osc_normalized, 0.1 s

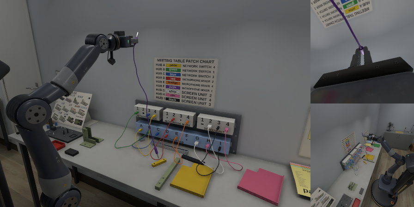R 509 -60 670, 99 -10 6, 10 99 0, 12. Base. Camera -267 -581 640, 85 44 -29, 46 -89 -1

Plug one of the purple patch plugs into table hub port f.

[0.000, 0.007, 0.000, 0.000, 0.000, 0.000, 1.00, 0.000, 0.004, 0.000]
